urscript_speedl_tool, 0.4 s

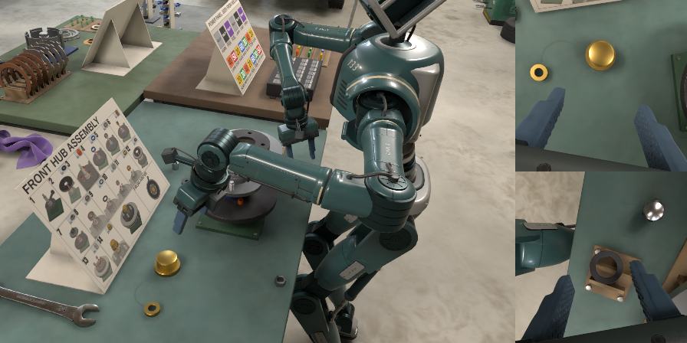R 182 780 1203, 23 97 3, -94 23 -25, 56. L -100 649 751, -28 94 19, 56 0 83, 69. Base. Camera 845, 3 57 82, 100 -6 0

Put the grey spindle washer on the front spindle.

speedl(in_tool([0.001, 0.001, 0.021, 0.00, 0.00, 0.00]), a=5) # right
rq_move(135) # right
speedl(in_tool([0.000, 0.000, 0.000, 0.00, 0.00, 0.00]), a=5) # left
rq_move(94) # left
set_base([0.000, 0.000, 0.000])
